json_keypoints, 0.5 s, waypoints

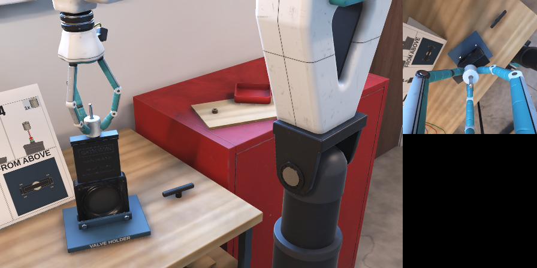R 430 171 257, 0 0 -100, -100 3 0, 26, tips 0 -19 199, 19 12 199, -13 8 199. Camera -363 602 691, 65 -61 -46, -69 -73 -1
{"arm": {"points": [429.8, 170.6, 376.9, 452.6, 170.1, 256.9, 406.9, 171.5, 256.9], "thumb": [0.0, -19.3, 198.5], "index": [19.5, 12.1, 198.8], "middle": [-13.4, 8.0, 199.4]}}

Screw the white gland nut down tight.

{"arm": {"points": [434.4, 167.0, 376.9, 440.3, 153.3, 256.8, 428.8, 181.5, 256.9], "thumb": [0.0, -2.7, 193.5], "index": [-3.1, -1.1, 190.3], "middle": [10.2, -6.4, 188.8]}}
